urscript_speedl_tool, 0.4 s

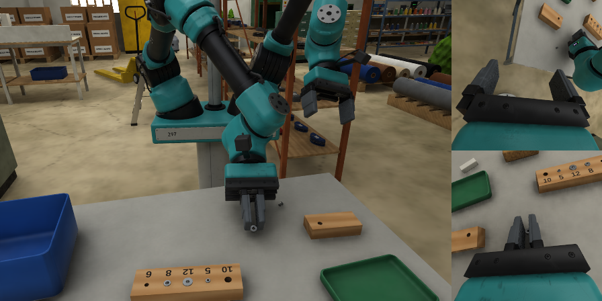R 46 339 431, 3 47 -88, -100 -1 -4, 11. L 237 233 682, -2 73 -69, -93 -27 -26, 94. Camera 369, 0 43 90, 100 1 0

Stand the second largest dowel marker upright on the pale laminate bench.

speedl(in_tool([-0.013, 0.000, 0.002, 0.00, 0.01, 0.00]), a=5) # right
rq_move(232) # right
speedl(in_tool([0.000, 0.000, 0.000, 0.00, 0.00, 0.00]), a=5) # left
rq_move(0) # left
